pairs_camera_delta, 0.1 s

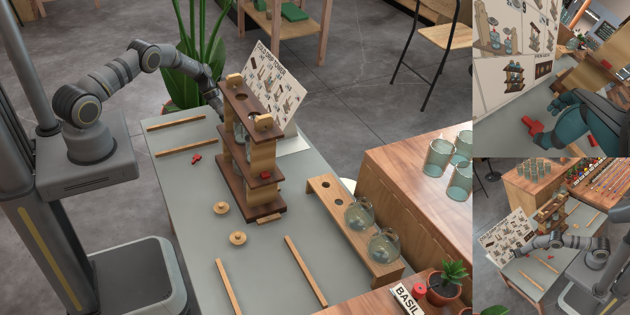R -42 -132 1576, 16 69 71, 46 59 -67, 43, tips 13 12 104, 18 67 105, 4 67 105. Base. Camera 1011, -3 -74 -67

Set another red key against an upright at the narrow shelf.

position x=+0 y=+5 z=+5 rotation rx=+0.2 ry=+0.0 rz=-0.2 grip=+1 thumb thumb_x=+0 thumb_y=+0 thumb_z=+0 index index_x=+0 index_y=-1 index_z=+0 middle middle_x=+0 middle_y=+0 middle_z=+0 | base forward=+0 left=+0 turn_left=+0.0
